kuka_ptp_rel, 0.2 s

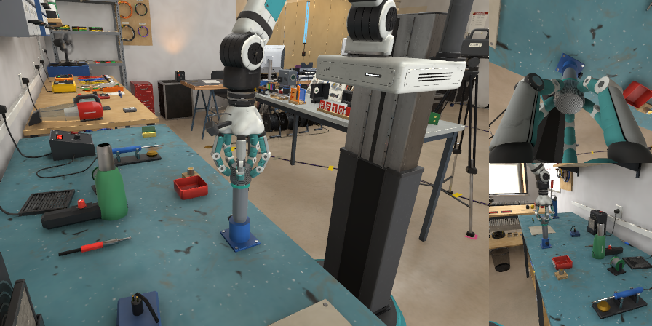R joints -17 45 100 0 35 133, 579 158 190, 0 0 -100, -44 -90 0, 42, tips 0 -31 146, 27 -6 146, 14 23 146, -19 23 146, -28 -12 146. Torso joints 923. Camera 878 736 468, -44 -82 -37, -89 46 2

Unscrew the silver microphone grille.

PTP_REL {A1 -0.04, A2 -0.04, A3 -0.01, A4 -0.14, A5 0.01, A6 -22.70}
GRIP(27.8)
SET_index({index_x -0.6, index_y -1.2, index_z 0.5})
SET_little({little_x -1.2, little_y 0.9, little_z 0.2})
